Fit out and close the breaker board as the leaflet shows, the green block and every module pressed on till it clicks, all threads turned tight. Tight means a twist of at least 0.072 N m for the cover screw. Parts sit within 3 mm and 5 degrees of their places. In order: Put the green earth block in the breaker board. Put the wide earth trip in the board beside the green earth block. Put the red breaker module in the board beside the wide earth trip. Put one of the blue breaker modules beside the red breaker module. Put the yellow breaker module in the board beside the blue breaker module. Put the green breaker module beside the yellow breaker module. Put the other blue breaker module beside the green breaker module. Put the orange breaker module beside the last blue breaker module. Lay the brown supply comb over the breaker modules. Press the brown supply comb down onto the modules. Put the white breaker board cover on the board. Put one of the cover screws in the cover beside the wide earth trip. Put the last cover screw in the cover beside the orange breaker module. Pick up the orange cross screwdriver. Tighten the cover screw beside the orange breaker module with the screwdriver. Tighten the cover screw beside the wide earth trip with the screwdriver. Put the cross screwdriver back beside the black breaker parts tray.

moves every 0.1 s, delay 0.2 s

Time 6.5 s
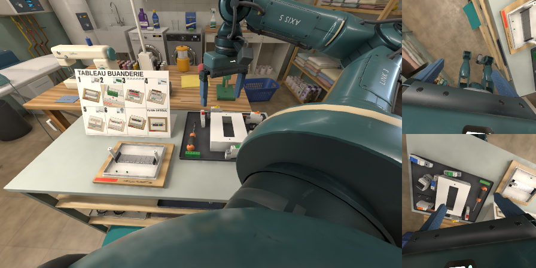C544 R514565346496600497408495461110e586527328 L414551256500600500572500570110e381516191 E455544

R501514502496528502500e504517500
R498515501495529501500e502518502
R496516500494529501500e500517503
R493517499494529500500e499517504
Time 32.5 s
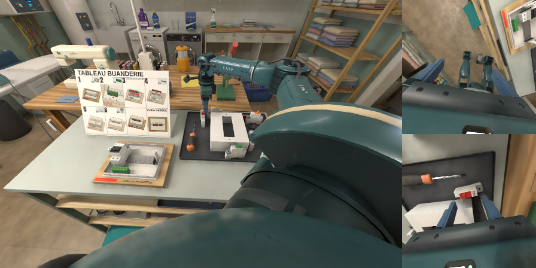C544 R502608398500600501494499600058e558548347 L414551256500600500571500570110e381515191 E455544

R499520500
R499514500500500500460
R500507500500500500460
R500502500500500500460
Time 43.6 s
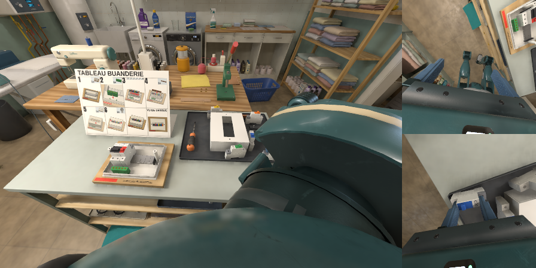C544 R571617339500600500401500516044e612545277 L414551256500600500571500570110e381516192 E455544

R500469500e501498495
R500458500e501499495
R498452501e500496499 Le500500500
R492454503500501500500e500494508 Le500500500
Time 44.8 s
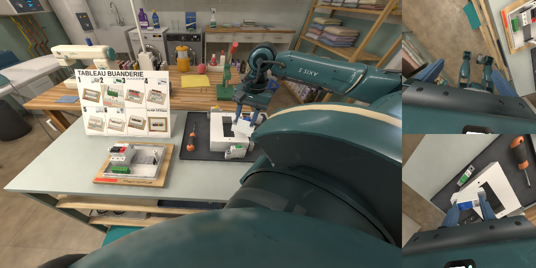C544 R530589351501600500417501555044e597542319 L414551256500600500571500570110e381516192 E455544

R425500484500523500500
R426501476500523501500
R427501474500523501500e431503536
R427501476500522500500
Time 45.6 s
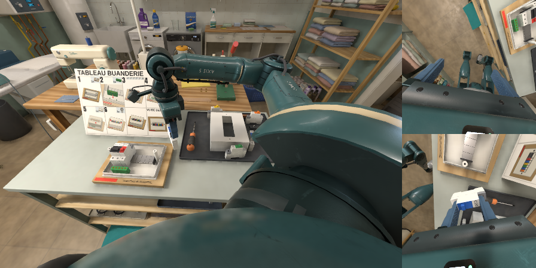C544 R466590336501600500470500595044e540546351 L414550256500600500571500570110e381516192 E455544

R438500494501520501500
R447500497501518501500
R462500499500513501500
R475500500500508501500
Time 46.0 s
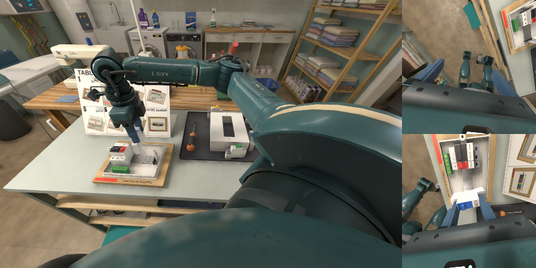C544 R440590333501600500499500600044e514546348 L414551256500600500571500570110e381516192 E455544

R488500501501504500500
R496500501
hold
hold
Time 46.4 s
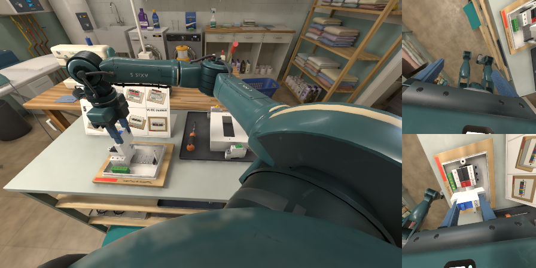C544 R433590333501600500507500600044e507546346 L414551256500600500571500570110e381516192 E455544

R501507502
R502516502
R501526502500501500500
R500530501
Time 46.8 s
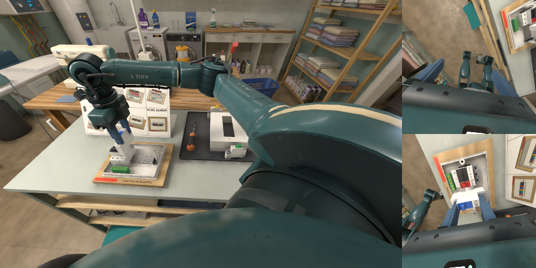C544 R434594333500600500506500600044e508547346 L414551256500600500571500570110e381516192 E455544

R499527500
R498521500
R498517500
R499515500
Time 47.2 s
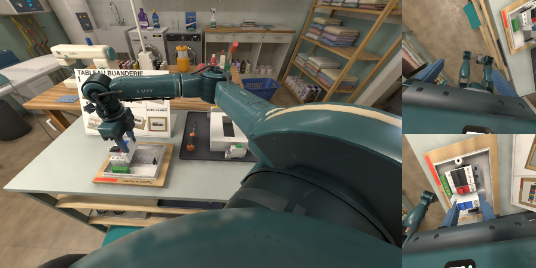C544 R433605333501600500507500600044e508552346 L414551256500600500571500570110e381516192 E455544

R500514501
R500513500
R500513500
R500515500
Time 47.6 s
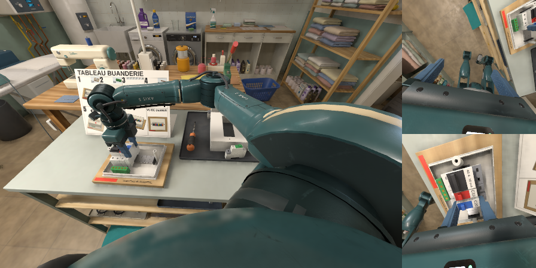C544 R433611334500600500506500600044e507555345 L414550256500600500571500570110e381516192 E455544

R500514501
hold
hold
R500508501
R500505501
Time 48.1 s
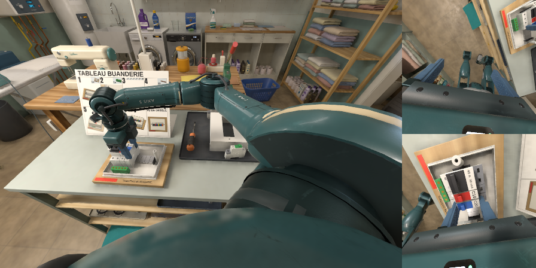C544 R433612334500600500507500600044e507556346 L414551256500600500571500570110e380516192 E455544

R500501501
R500498501
hold
hold
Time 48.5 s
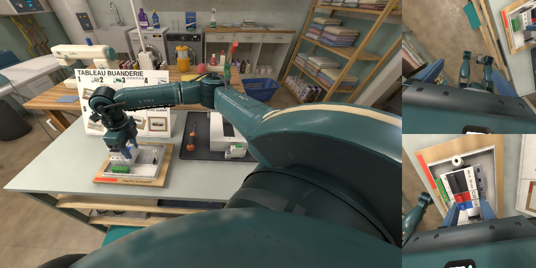C544 R433612333501600500507500600044e508555345 L414550256500600500571500570110e381516192 E455544

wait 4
R500499501
hold
R500500501500500500514
hold
hold
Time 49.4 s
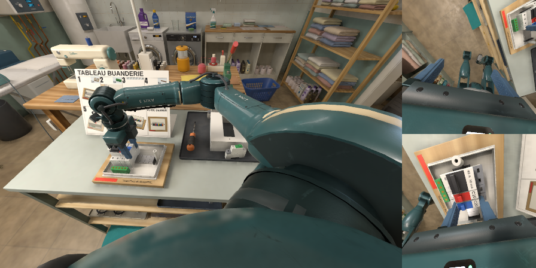C544 R433612333500600500507500600044e508556345 L414550256500600500571500570110e381516192 E455544

hold
R501499499
R501492499
R501483501
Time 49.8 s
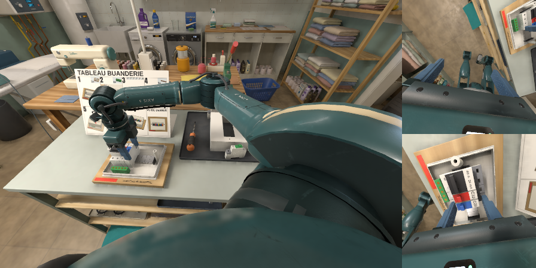C544 R433612334500600500507500600058e508555345 L414551256500600500571500570110e381516192 E455544

R506473506500497501500
R514468512500493501500
R528476525500483500500
R542489537500474500500
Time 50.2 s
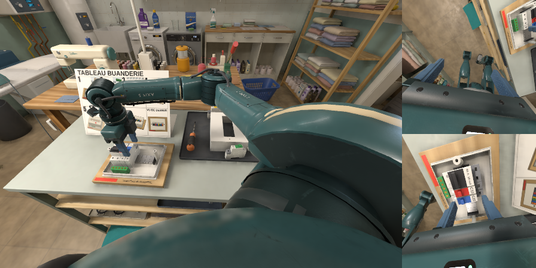C544 R435603335499600500504500600058e511551347 L414551256500600500571500570110e381516192 E455544

R549498543500470500500
R550500544500470500500e549494506
R550501544500469500500 Le500499500
R550500545501469500503
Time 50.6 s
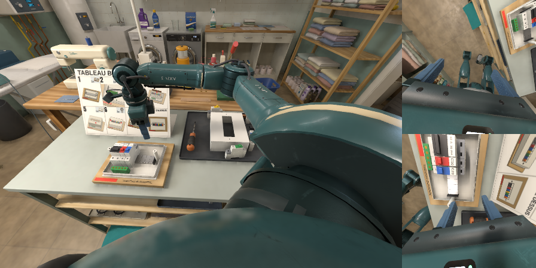C544 R453598351500600500467500594058e531548351 L414550256500600500571500570110e381516192 E455544

R550500545501470500500
R550501545501470500500
R550500545501469500500
R550500545501469499500
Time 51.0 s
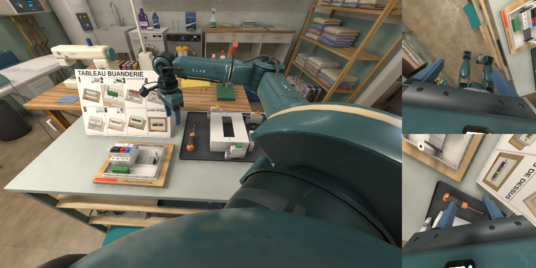C544 R474599371499600500429500570061e550547349 L414551256500600500572500570110e381516192 E455544

R550500545501469499500
R550500545501469500500
R550500545501470500500
R549501544501470500500
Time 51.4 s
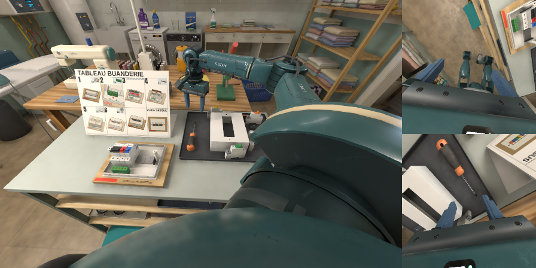C544 R496599390500600500405500532061e559547347 L414551256500600500571500570110e381516191 E455544

R542508538501473499500
R533515530501479499500
R519519518501488499500
R507518507
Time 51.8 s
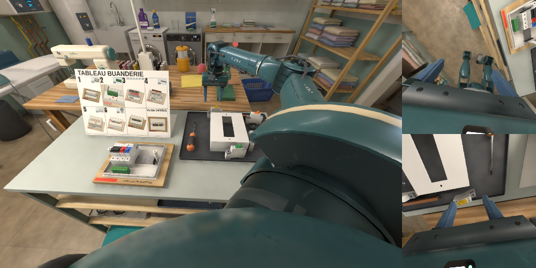C544 R516601407499600499400499492061e560547346 L414551256500600500571500570110e381516191 E455544

R500512501
hold
hold
hold
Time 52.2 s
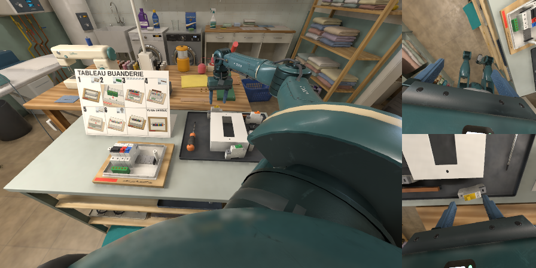C544 R519607410500600500401500485061e559549346 L414551256500600500571500570110e381516192 E455544

R497504501500498500500
R495510501500497500500
R495517501
R497521501
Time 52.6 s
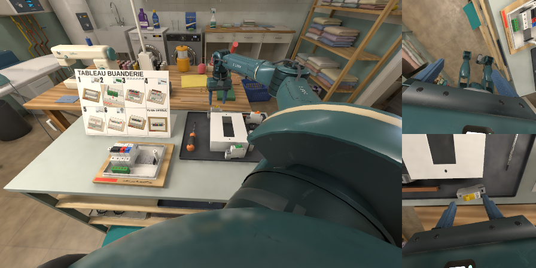C544 R518609411500600500402500483061e558550347 L414551256500600500571500570110e381516192 E455544

R498519501
R499514500500499500460
R500507500500499500460
R500502500501500500460
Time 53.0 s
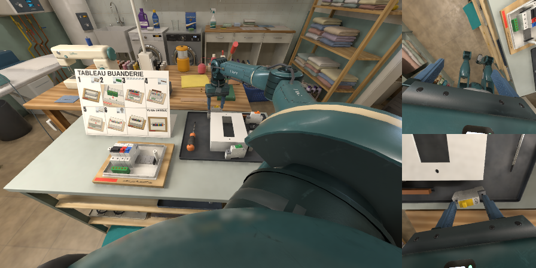C544 R517617411500600500402500482057e556552347 L414551256500600500571500570110e381516192 E455544

R499500500501500500460
R500500500500500500490
R500500500500500500490
R500499500500500500490
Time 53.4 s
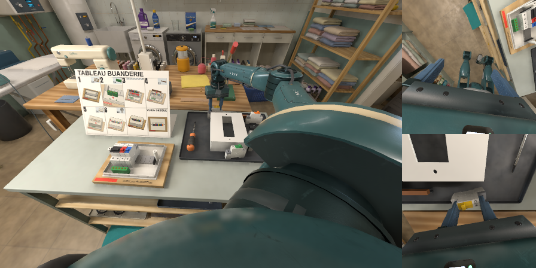C544 R517617411500600500402500481044e557552347 L414551256500600500571500570110e381516192 E455544

R500492500
R500483500
R500470500
R500460499
R499453498
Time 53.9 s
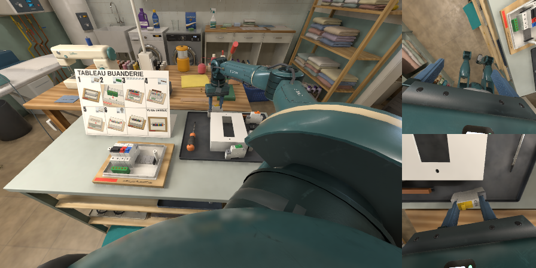C544 R517612411500600500402500481044e558550347 L414551256500600500571500570110e381516191 E455544

R496454495499502500500
R484464484499510501500
R471477472499519500500
R461489462499526500500e503496500
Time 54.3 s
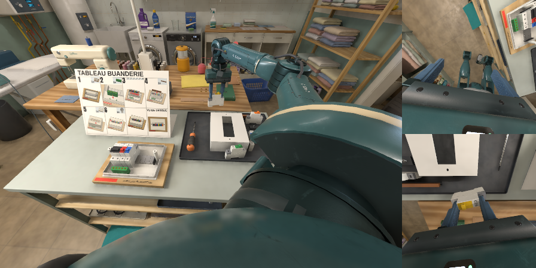C544 R515593409500600500401500485044e559545347 L414551256500600500571500570110e381516192 E455544

R455497456499530500500e498498502
R453501453499531500500e493501503
R452502452499531500500e487502504
R452502453499531501500e483501505
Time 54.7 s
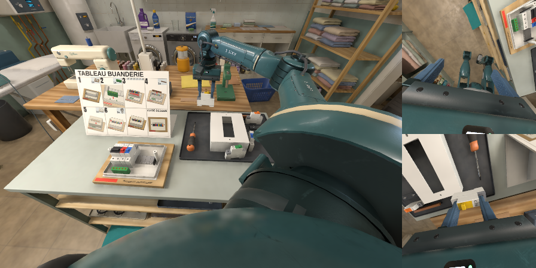C544 R498589393500600501403500524044e558544347 L414551256500600500571500570110e381516192 E455544

R453502453499531501500e477500506
R453501453498532500500
R452501453499532500500
R453501454499532500500
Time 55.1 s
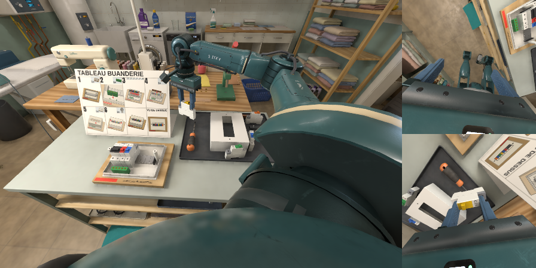C544 R478590372500600501424500565044e548544350 L414551256500600500571500570110e381516192 E455544

R453501454499532500500
R453501453499532500500
R454501454500531501500
R459501459500528501500
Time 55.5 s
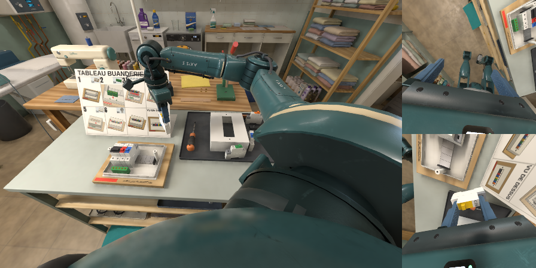C544 R458590352501600500462500592044e530545351 L414551256500600500571500570110e381516192 E455544

R465501466499524500500
R474500475499518500500e472496494
R483500484500511500500
R492499492500506501500
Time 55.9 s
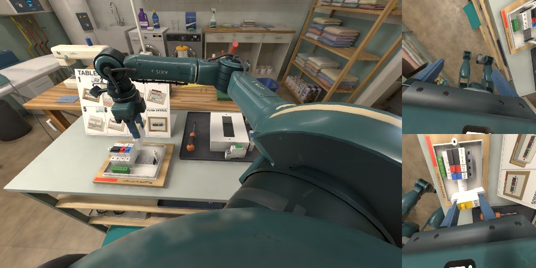C544 R441591336500600500499500600044e514545348 L414551256500600500571500570110e381516192 E455544

hold
R501500500500500500500
hold
R500501500
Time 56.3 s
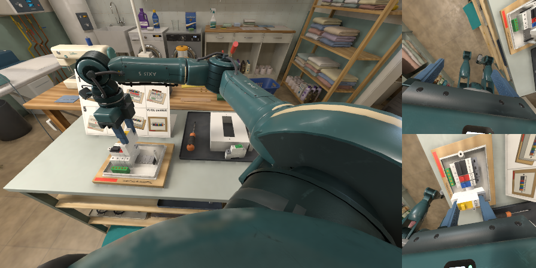C544 R438590333499600500507500600044e512544347 L414551256500600500571500570110e381516192 E455544

R500507501
R501515502
R501525502
R500531501
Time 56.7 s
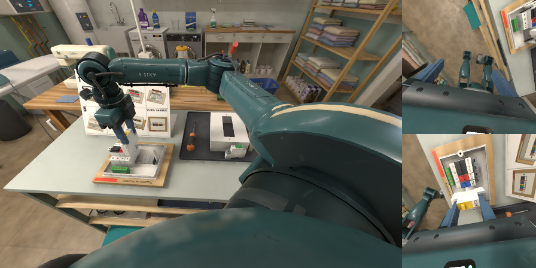C544 R438593333500600500507500600044e512546347 L414551256500600500571500570110e381516192 E455544

R499527500
R498520500
R499517500
R500516500
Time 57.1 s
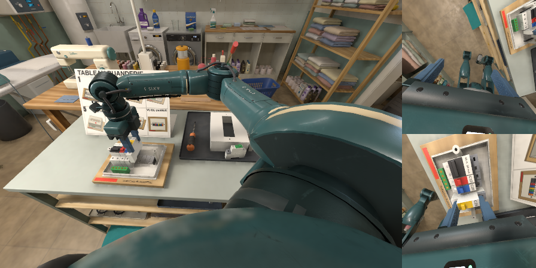C544 R438605333500600500507500600044e512551347 L414551256500600500571500570110e381516192 E455544

R500514500
R500513501
R500513501
R500516500
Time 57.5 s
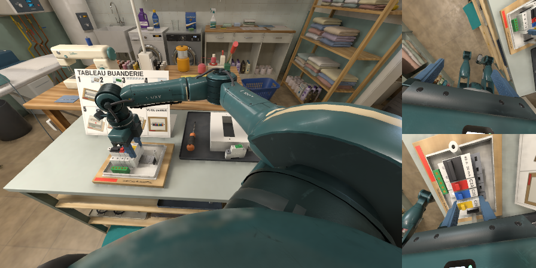C544 R438610333500600500507500600044e512554347 L414551256500600500571500570110e381516192 E455544

R500514500
hold
hold
R502508501
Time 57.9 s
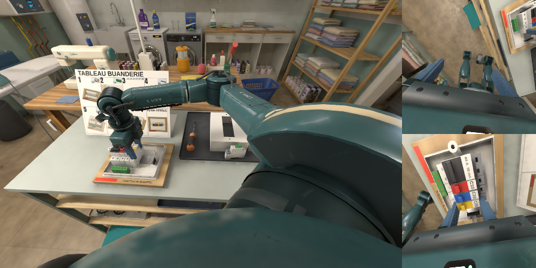C544 R437612333499600500507500600044e512555347 L414551256500600500571500570110e381516192 E455544

R502505501
R502501501
R502498501
hold
hold
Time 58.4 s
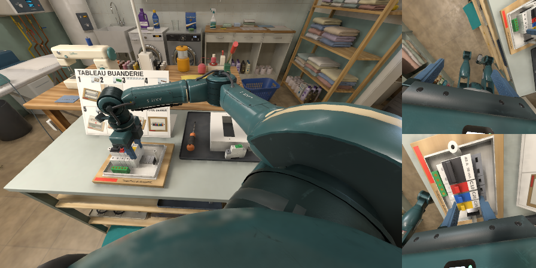C544 R437612333499600500507500600044e512554347 L414551256500600500571500570110e381516192 E455544

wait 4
R502499500
hold
R502500500500500499514
hold
hold
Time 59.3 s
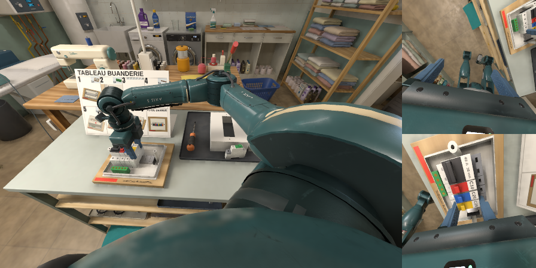C544 R437612333499600500507500600044e513554347 L414551256500600500571500570110e381516192 E455544

hold
R500499500
R500492500
R501484500500499500500
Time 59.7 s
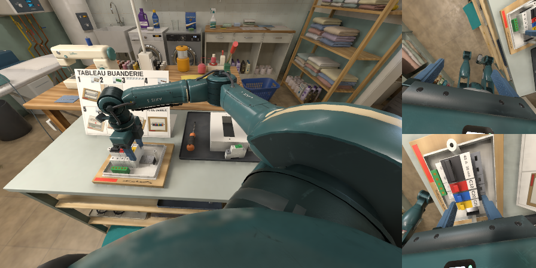C544 R438612333500600500507500600058e512554347 L414551256500600500571500570110e381516192 E455544

R507473501500497500500
R517467501500493500500
R536476502500482500500
R553489504500471500500
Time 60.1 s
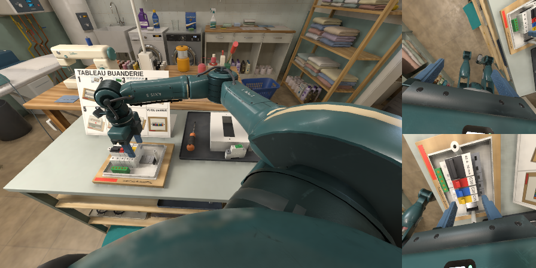C544 R440603333499600500503500600058e516550348 L414551256500600500571500570110e381516192 E455544

R563497505500466499500
R565500505500466499503
R566501504500466500500
R566501504500465500500
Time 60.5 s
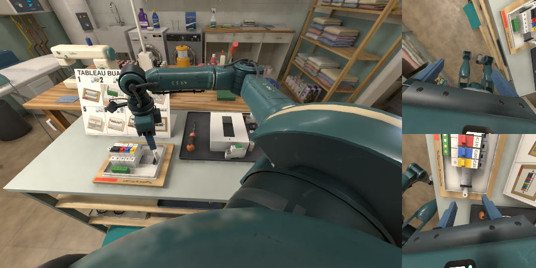C544 R463598335500600500462499593058e540548350 L414551256500600500571500570110e381516191 E455544

R566501505500465499500
R566501505500466499500
R566501505500466499500
R565501505500466500500
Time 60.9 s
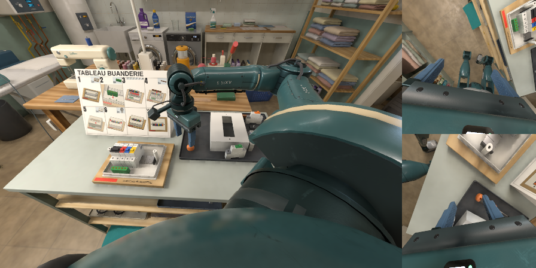C544 R491598337500600500422499562061e570547342 L414551256500600500571500570110e381516191 E455544

R565501505500465500500
R563502505500467499500e553491446
R554508504501471499500e538492451
R542516503500477500500e527494460
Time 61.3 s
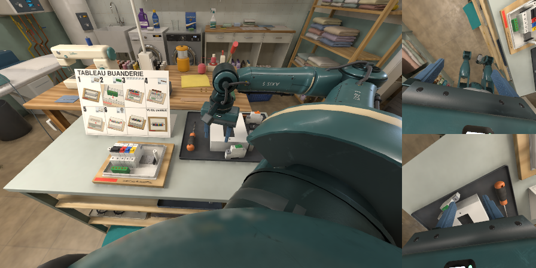C544 R519598339499600500401499516061e596542321 L414551256500600500571500570110e381516192 E455544

R524519502500487499500
R509518501
R501511501
R500503501500500500500
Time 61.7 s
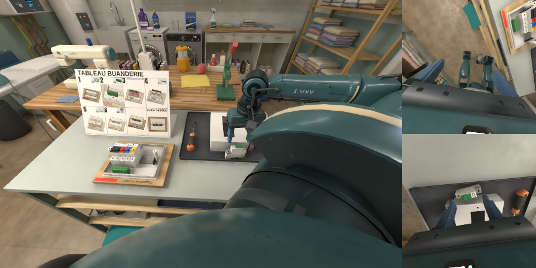C544 R534605341500600500401500489061e602540310 L414551256500600500572500570110e381516192 E455544

R500500500
hold
R500501500
R499505502500499500500
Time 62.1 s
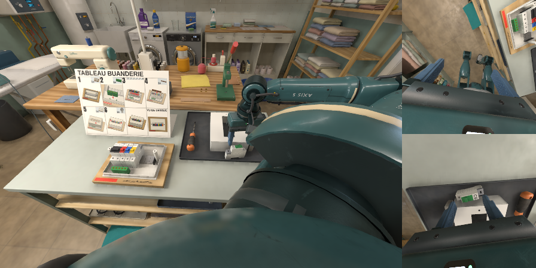C544 R534607341500600500401500489061e602540310 L414551256500600500571500570110e381516192 E455544

R499510504500498500500
R499516504500498500500
R499520503
R500518501
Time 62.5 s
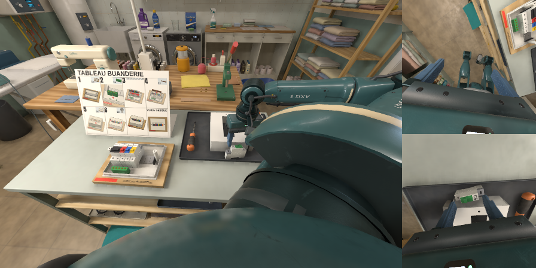C544 R534611342500600500401500487061e601540312 L414551256500600500571500570110e381516192 E455544

R500513500500500500460
R500507500500500500460
R500502500500500500460
R500500500500500500460
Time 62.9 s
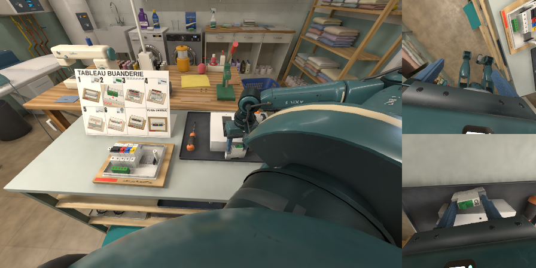C544 R534617342500600500401500486047e600540314 L414551256500600500571500570110e381516192 E455544

R500500500500500500490
R500500500500500500490
R500499500500500500490
R500492500
R500483500
R500472500
